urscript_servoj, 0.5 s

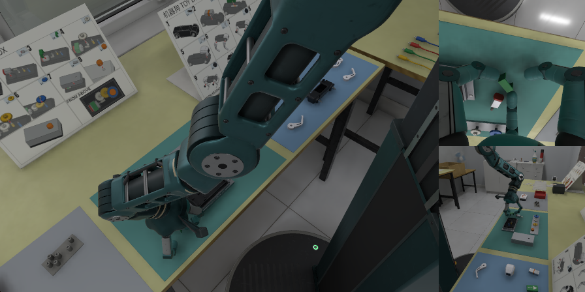R joints 2 18 39 -18 -92 -24, 352 -46 7, 0 0 -100, 89 46 0, 42, tips 0 -29 136, 25 14 136, -25 15 136. Torso joints 834. Base. Camera 197 265 745, 6 -61 -79, -100 -1 -7
servoj([0.0399, 0.3054, 0.6800, -0.3227, -1.6109, -0.4232])
rq_move(183)
set_thumb([0.000, -0.029, 0.136])
set_index([0.025, 0.014, 0.136])
set_middle([-0.025, 0.015, 0.136])
set_torso([0.834])
set_base([0.000, 0.000, 0.0000])

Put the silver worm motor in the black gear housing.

servoj([0.0396, 0.3109, 0.6664, -0.3224, -1.6025, -0.4201])
rq_move(202)
set_thumb([0.000, -0.023, 0.136])
set_index([0.021, 0.012, 0.136])
set_middle([-0.021, 0.013, 0.136])
set_base([0.000, 0.000, 0.0001])
